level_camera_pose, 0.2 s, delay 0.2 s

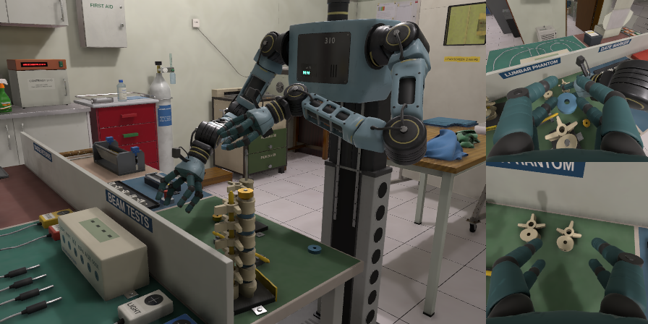R -190 390 1013, -41 74 -53, -78 1 62, 70, tips 19 -43 131, 19 43 131, -19 43 131, -19 -43 131. L -44 215 1024, -87 44 -23, -26 -1 97, 25, tips 19 21 131, 19 -21 131, -19 -22 131, -19 22 132. Base. Camera 484, 0 26 96, 100 0 0
R453597503459574447422501562070t500500500i500500500m500500500r500500500 L489554506413544477474499597025t500500500i500500500m500500500r500500500 B500500500

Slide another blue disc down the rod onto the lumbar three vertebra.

Rm500501500 L500555509413544477474499597025m500518494r500483494
